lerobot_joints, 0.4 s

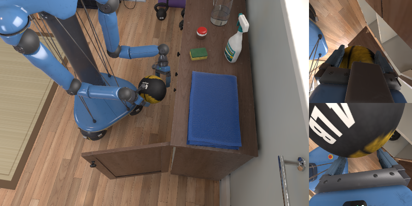R joints -41 10 91 23 -84 123, 390 163 606, -4 48 -88, 99 14 3, 94. L joints 48 -12 113 37 -97 50, 372 344 609, 46 -37 -80, 88 13 45, 94. Torso joints 462. Camera 1007 -163 1836, -39 27 -88, 60 80 -3
{"right_j1.pos": -40.5, "right_j2.pos": 10.0, "right_j3.pos": 91.4, "right_j4.pos": 23.0, "right_j5.pos": -84.0, "right_j6.pos": 123.1, "right_grip.pos": 100, "left_j1.pos": 48.4, "left_j2.pos": -11.6, "left_j3.pos": 112.9, "left_j4.pos": 36.9, "left_j5.pos": -97.4, "left_j6.pos": 50.1, "left_grip.pos": 100, "t1.pos": 462.3}

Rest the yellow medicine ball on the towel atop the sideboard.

{"right_j1.pos": -37.8, "right_j2.pos": 8.9, "right_j3.pos": 108.9, "right_j4.pos": 20.8, "right_j5.pos": -91.3, "right_j6.pos": 123.7, "right_grip.pos": 100, "left_j1.pos": 42.4, "left_j2.pos": -12.2, "left_j3.pos": 125.9, "left_j4.pos": 45.3, "left_j5.pos": -99.4, "left_j6.pos": 58.6, "left_grip.pos": 100, "t1.pos": 462.8}
